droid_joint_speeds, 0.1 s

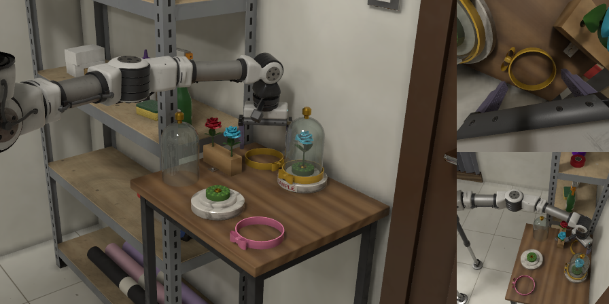R joints -25 89 95 36 95 82 118, 962 105 850, 10 11 -99, -76 65 0, 110. Torso joints 625. Base. Camera 11 -1079 1492, 53 75 -40, 82 -57 1

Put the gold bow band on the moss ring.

[-0.05, -0.07, 0.04, 0.08, 0.03, -0.09, -0.08, 0.00, 0.000, 0.000, 0.000, 0.00]
